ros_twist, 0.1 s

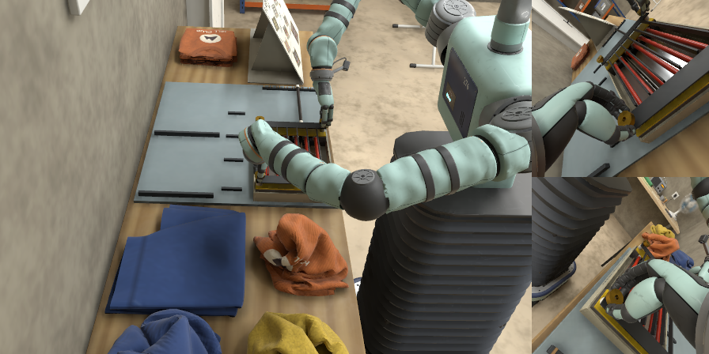R 344 -241 84, 0 -1 -100, -5 100 -1, 18, tips 10 23 104, 20 54 105, 5 54 105. L 528 -1 84, 0 1 -100, -6 100 1, 18, tips 13 -24 104, 21 -55 106, 5 -54 105. Base. Camera 563 979 927, -4 -75 -66, -100 1 5

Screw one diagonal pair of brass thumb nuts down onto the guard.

right_twist: {linear: {x: 0.002, y: 0.010, z: 0.001}, angular: {x: 0.03, y: -0.04, z: -0.99}}
right_gripper: {position: 0.019}
right_thumb: {thumb_x: -0.011, thumb_y: -0.009, thumb_z: 0.000}
right_index: {index_x: 0.000, index_y: 0.000, index_z: 0.000}
right_middle: {middle_x: -0.012, middle_y: 0.013, middle_z: 0.001}
left_twist: {linear: {x: -0.012, y: -0.003, z: 0.001}, angular: {x: -0.06, y: 0.04, z: -0.91}}
left_gripper: {position: 0.019}
left_thumb: {thumb_x: 0.000, thumb_y: 0.000, thumb_z: 0.000}
left_index: {index_x: 0.011, index_y: -0.013, index_z: 0.000}
left_middle: {middle_x: 0.000, middle_y: -0.011, middle_z: 0.001}
cmd_vel: {linear: {x: 0.000, y: 0.000}, angular: {z: 0.00}}
